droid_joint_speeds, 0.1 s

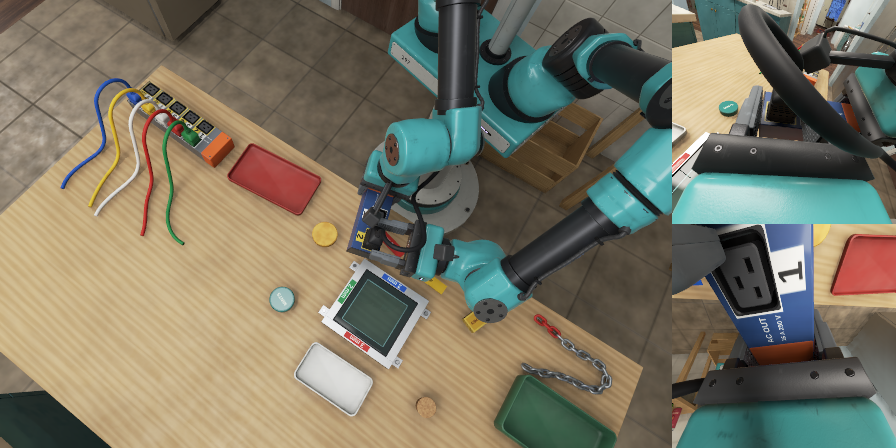R joints -42 51 92 -29 58 28, 579 136 172, 8 -15 -98, 55 -82 17, 55. L joints 16 38 97 90 65 -139, 661 222 212, 55 -84 0, -83 -55 8, 49. Camera 885 317 895, -25 -24 -94, -75 66 4

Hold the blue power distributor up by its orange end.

[0.00, 0.00, 0.00, 0.00, 0.00, 0.00, 0.52, 0.19, 0.11, 0.06, 0.23, 0.51, -0.26, 0.10]
